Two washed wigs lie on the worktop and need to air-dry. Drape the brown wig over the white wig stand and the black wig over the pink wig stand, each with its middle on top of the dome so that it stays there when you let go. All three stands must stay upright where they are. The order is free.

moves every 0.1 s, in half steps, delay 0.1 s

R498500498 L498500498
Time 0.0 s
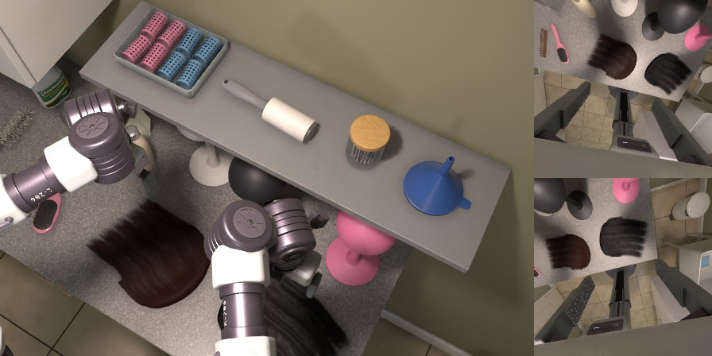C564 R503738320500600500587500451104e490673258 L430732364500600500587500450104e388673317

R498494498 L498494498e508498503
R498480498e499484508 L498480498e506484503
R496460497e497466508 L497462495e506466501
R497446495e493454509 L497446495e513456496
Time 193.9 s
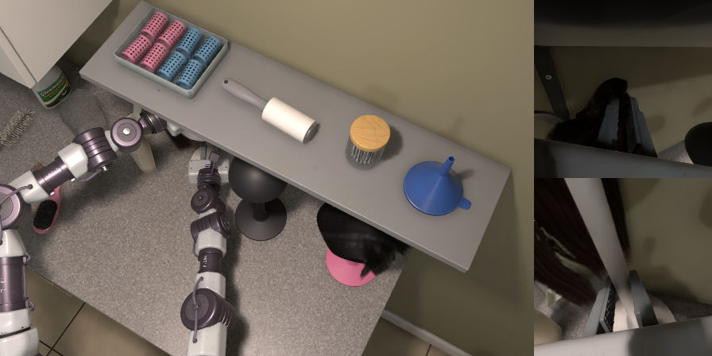C564 R454836448496521598600500504022e461807315 L463764444579502561559525423013e355763362

hold
hold
hold
hold
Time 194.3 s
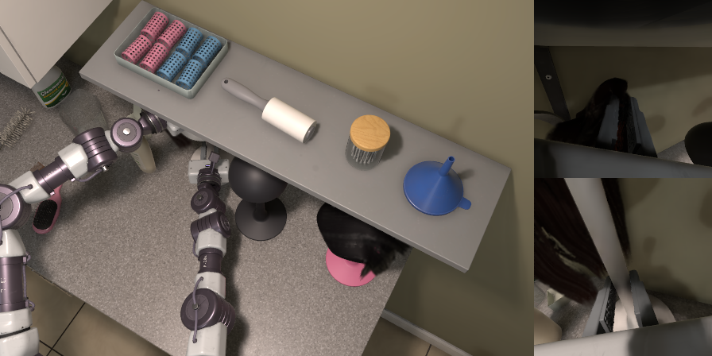C564 R454836448496521598600500504022e461807315 L463764444579502561559525423013e355763362

hold
hold
hold
hold
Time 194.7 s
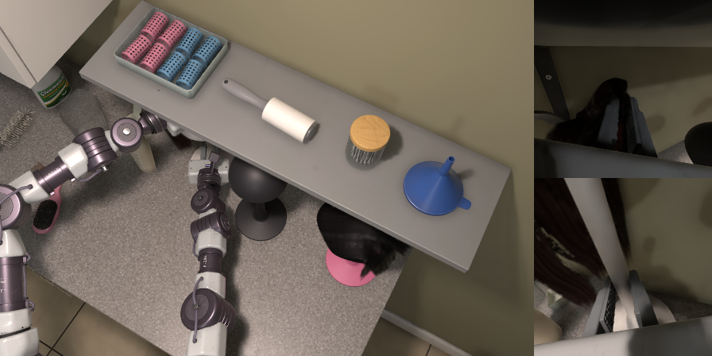C564 R454836448496521598600500504022e461807315 L463764444579502561559525423013e355763362

L515500484509500507500
L529500472516502515500
L540502464522502518500
R500496488500500500500 L540500464522502518500
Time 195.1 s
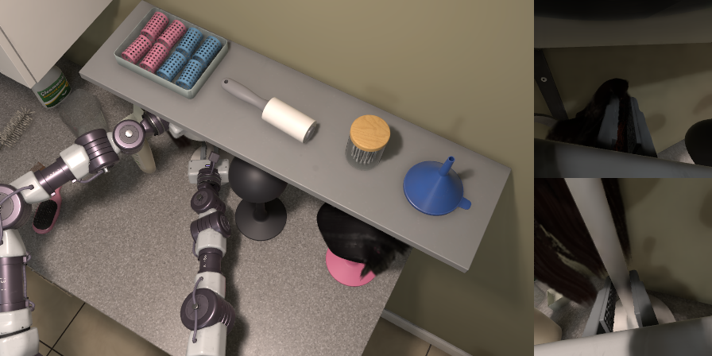C564 R454836448496521598600500504022e461807315 L465765443579502561558531424013e356762362

L540504464522502518500
L538502465521502520500
L538504465521502520500e531482495
L538502463521504520500e533480493
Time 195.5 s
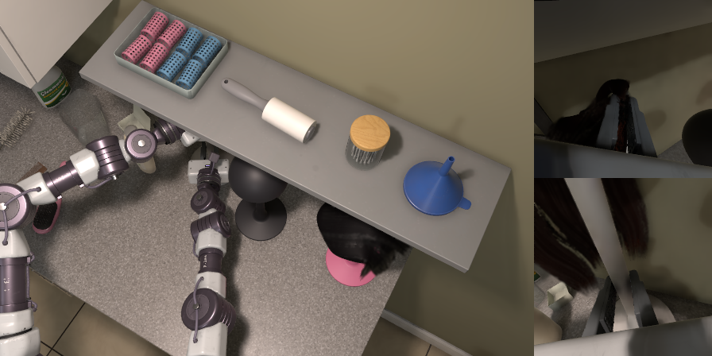C564 R454836448496521598600500504022e462807315 L471765437579503561553546429013e360759361

L538502465522504518500
L538502463522504518500
L538502465522502518500
R502496490 L536502467522502518500
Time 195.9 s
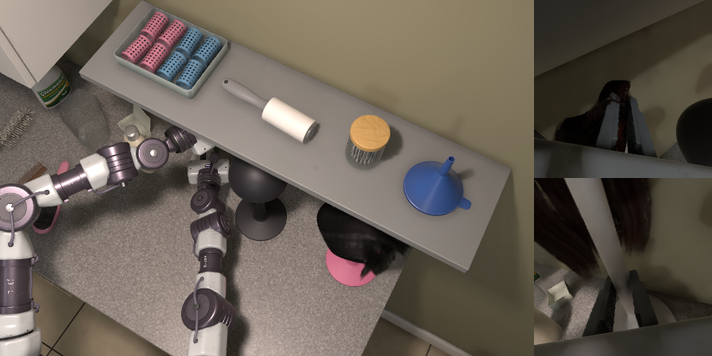C564 R454836448496521598600500504022e462807315 L479767431580504559544563436013e365756360

L524502477514502512500
L512500486
hold
L501498496500500500500
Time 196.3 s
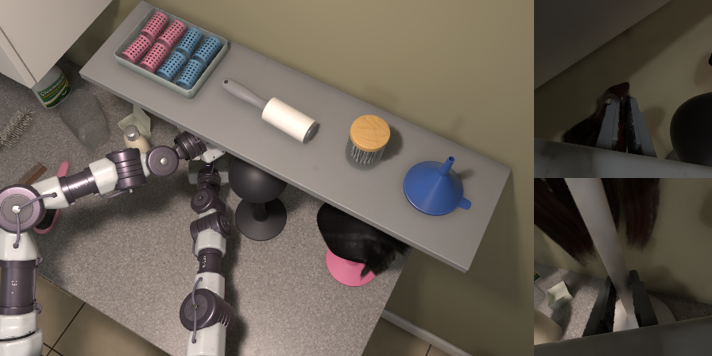C564 R454836448496521598600500504022e460807315 L484767427580505559538572442012e368754359

hold
hold
hold
hold
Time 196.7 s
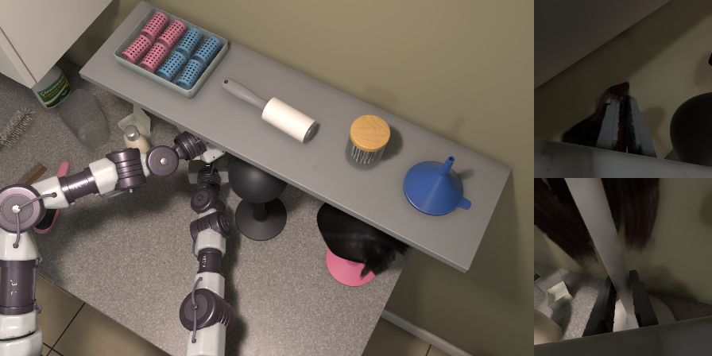C564 R454836448496521598600500504022e460807315 L484767427580505559538572442012e368754359

hold
hold
hold
hold
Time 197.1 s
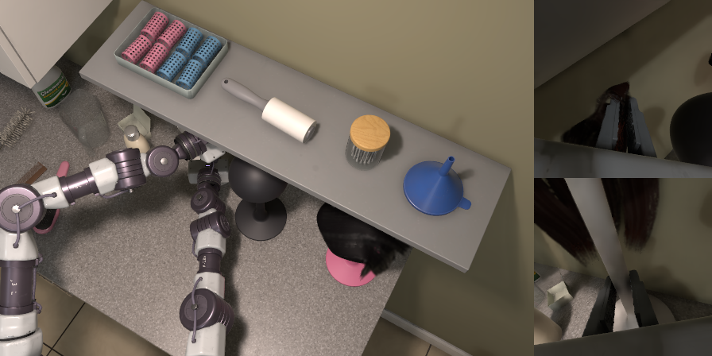C564 R454836448496521598600500504022e460807315 L484767427580505559538572442012e368754359

hold
hold
hold
hold
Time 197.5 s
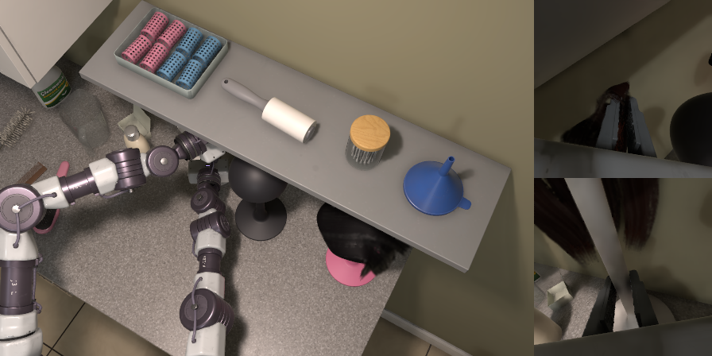C564 R454836448496521598600500504022e460807315 L484767427580505559538572442012e368754359

hold
hold
hold
hold
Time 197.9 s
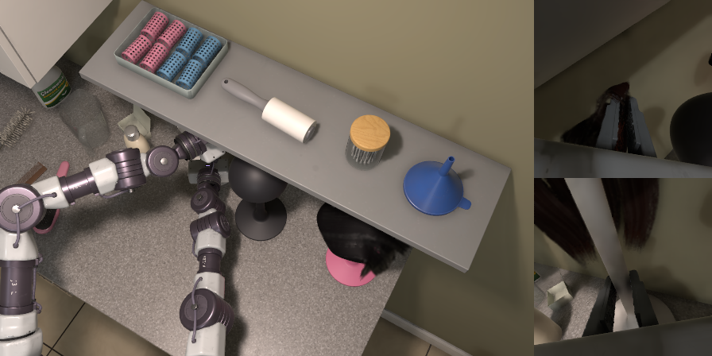C564 R454836448496521598600500504022e460807315 L484767427580505559538572442012e368754359

hold
hold
hold
hold
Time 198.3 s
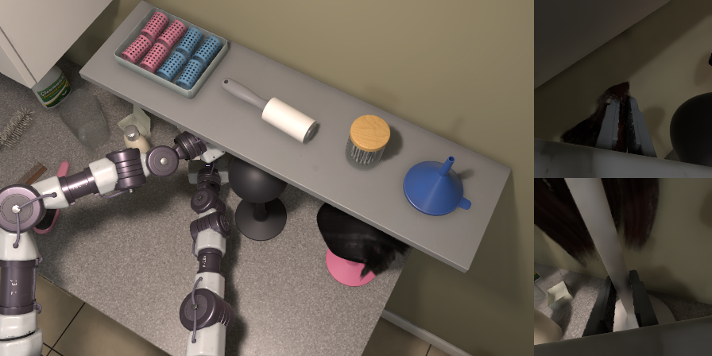C564 R454836448496521598600500504022e460807315 L484767427580505559538572442012e368754359

hold
hold
hold
hold
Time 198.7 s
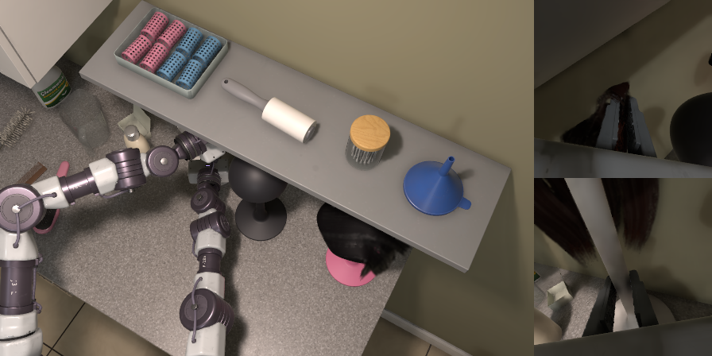C564 R454836448496521598600500504022e460807315 L484767427580505559538572442012e368754359

L486498484502504502500
L471496475504510503500e462514508
L460496469506514503500e446516508
L460496469508514503500e449516504
L463498468508514503500
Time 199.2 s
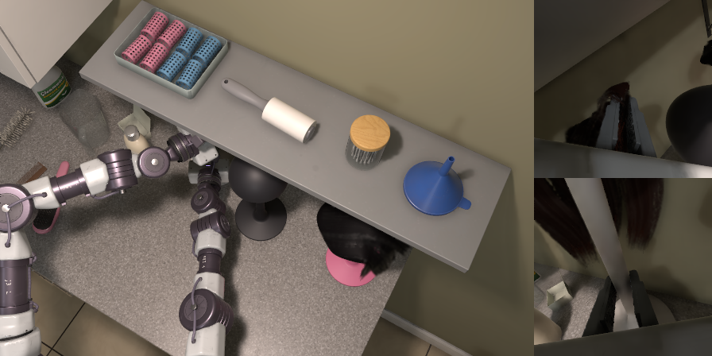C564 R454836448496521598600500504022e460808315 L481767424582505557536573441012e361755359

L465496466505514505500
L463496468505514505500
L461496467506514503500
L461498467506514503500
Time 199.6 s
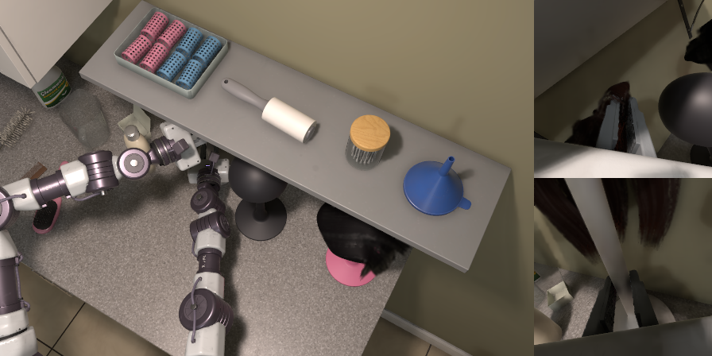C564 R454836449496521598600500504022e460807315 L473767419587505549529576442012e351756358

L464498470506514503500
L477496478
L492498489502504502490
hold
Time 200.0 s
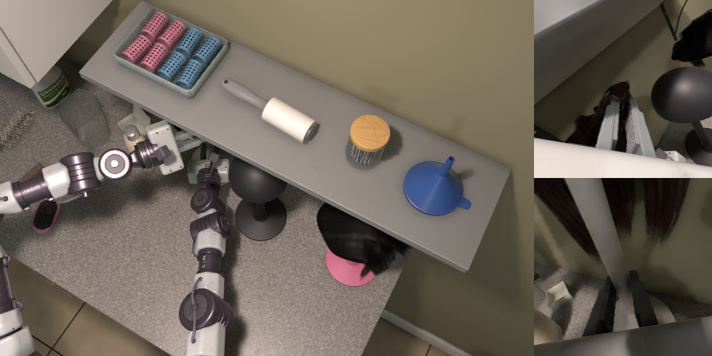C564 R454836448496521598600500504022e460808315 L466767414590505542523578442012e343758357

hold
hold
hold
hold
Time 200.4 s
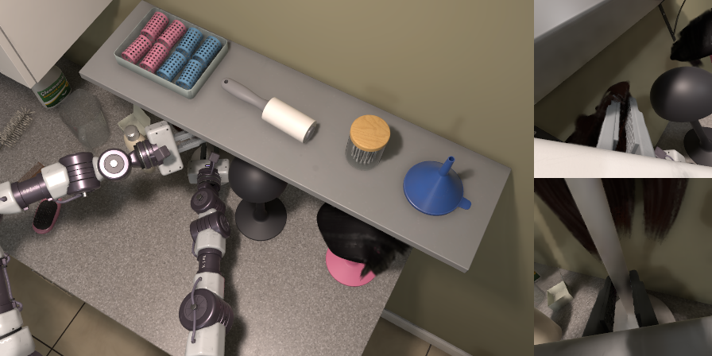C564 R454836448496521598600500504022e460808315 L466767414591506542522579442011e343758357

hold
hold
hold
hold
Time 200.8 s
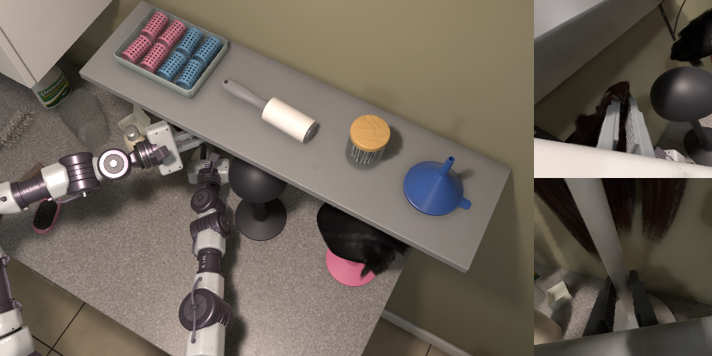C564 R454836448496521598600500504022e460808315 L465767414591506542522578442011e343758357

hold
hold
hold
hold
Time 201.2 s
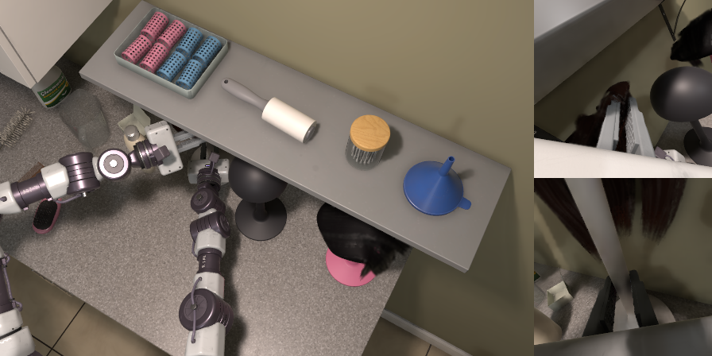C564 R454836448496521598600500504022e460808315 L465767414591506542522578442011e343758357

hold
hold
hold
hold
hold
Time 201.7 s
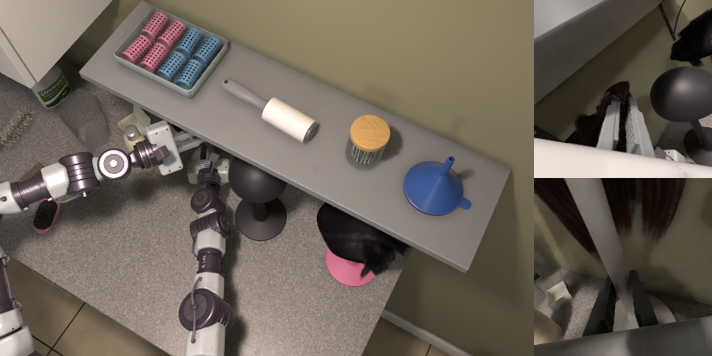C564 R454836448496521598600500504022e460808315 L465767414591506542522578442011e343758357

hold
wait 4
L495510493504502503500
L489522492505504505500
L485534494507506507500
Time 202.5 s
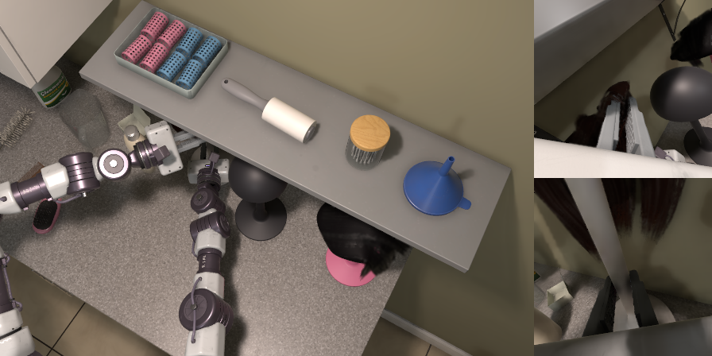C564 R454836448496521598600500504022e460808315 L465767414591506542522579442011e342758357

L485534494507506507500e487528508
L485532492509506507500
L487530492507504507500
L491518493505504505500
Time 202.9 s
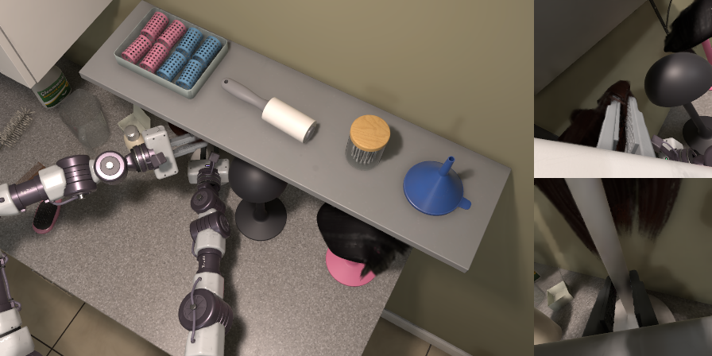C564 R454836448496521598600500504022e460808315 L462774413592508539516582445011e339762358

L497508495
hold
hold
hold
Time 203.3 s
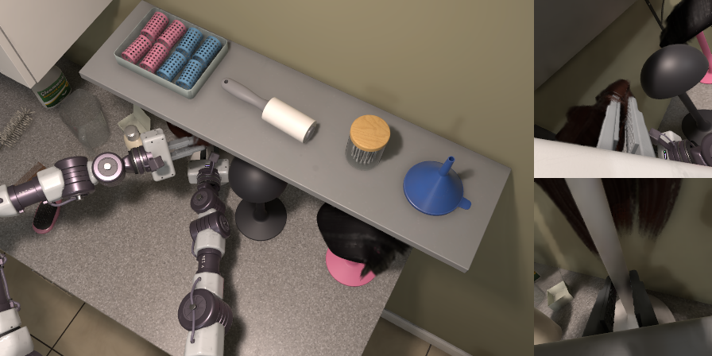C564 R454836448496521598600500504022e460808315 L461777413592509537514584447011e338763358

L503498496500498500540
L503498496500498500540
L503498496500498500540
L501498496502500500535
L501498496
